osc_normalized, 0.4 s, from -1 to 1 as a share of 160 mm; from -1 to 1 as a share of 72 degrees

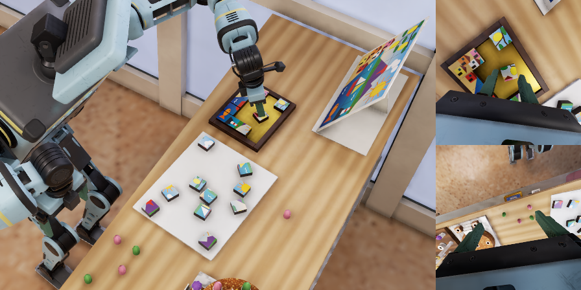R 357 -244 224, 0 0 -100, 0 100 0, 110. L 495 424 59, 22 14 -97, 64 -76 4, 43. Base. Camera 1023 -700 1579, -29 50 -81, 82 57 5

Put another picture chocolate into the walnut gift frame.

[0.000, 0.000, 0.000, 0.000, 0.000, 0.000, -1.00, 0.030, -0.005, -0.030, -0.094, 0.089, 0.238, 0.22, 0.000, 0.000, 0.000]
